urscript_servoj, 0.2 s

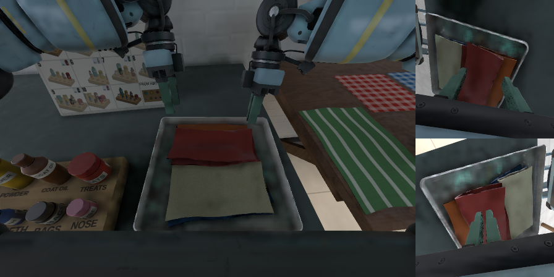R joints 139 28 -101 86 -52 96 -30, 485 -119 112, -42 9 -90, -91 1 42, 7. L joints 137 21 -95 76 -54 102 -31, 512 93 136, -41 -10 -91, 91 1 -42, 65. Torso joints 296. Base. Head 0 54. Camera 220 0 386, 58 0 -81, 0 -100 0
servoj([2.4336, 0.4821, -1.7601, 1.5084, -0.9150, 1.6806, -0.5264]) # right
rq_move(240) # right
servoj([2.3959, 0.3694, -1.6527, 1.3197, -0.9510, 1.7862, -0.5387]) # left
rq_move(104) # left
set_torso([0.296])
set_base([0.000, 0.000, 0.0000])
set_head([-0.0003, 0.9506])

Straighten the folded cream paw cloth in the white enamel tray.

servoj([2.4753, 0.5563, -1.7468, 1.7546, -0.9640, 1.5795, -0.3892]) # right
rq_move(247) # right
servoj([2.4685, 0.4478, -1.6205, 1.4779, -0.9732, 1.7504, -0.4624]) # left
rq_move(11) # left
